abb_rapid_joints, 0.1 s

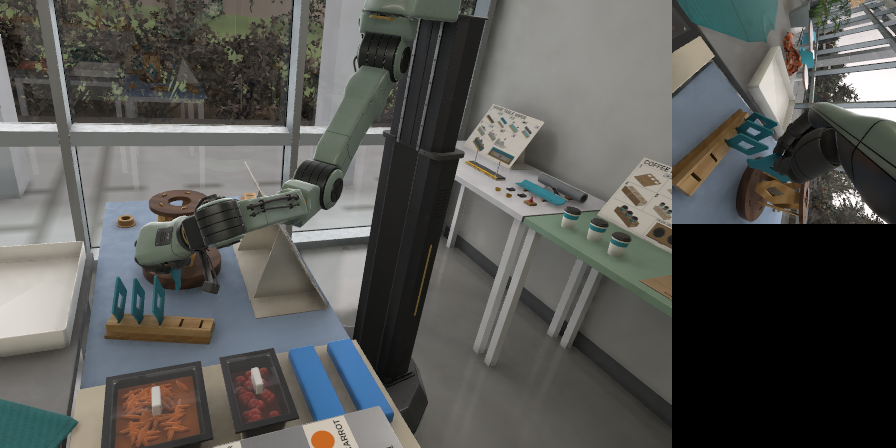R joints -31 44 58 -57 -107 29, 678 148 965, -33 -61 -72, 88 -48 1, 0, tips 20 46 148, 30 65 149, 9 63 150, -13 51 68. Torso joints 658. Base. Camera 869 970 1486, -53 -73 -44, -84 54 11
MoveAbsJ [-30.9,44.1,58.1,-57.0,-106.9,29.0], vmax, fine, tool0;
g_MoveTo 0.0;
Set_thumb [19.8,46.3,148.4];
Set_index [30.0,64.5,149.2];
Set_middle [8.8,63.4,149.9];
Set_ring [-13.4,51.5,67.5];
Set_torso [658.4];
Set_base [0.0,0.0,0.0];

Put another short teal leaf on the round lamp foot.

MoveAbsJ [-30.9,44.1,57.8,-57.0,-106.7,29.2], vmax, fine, tool0;
Set_thumb [21.7,63.5,142.1];
Set_index [28.5,56.8,146.1];
Set_middle [7.5,53.8,145.1];
Set_ring [-13.4,50.7,68.0];
Set_torso [662.9];
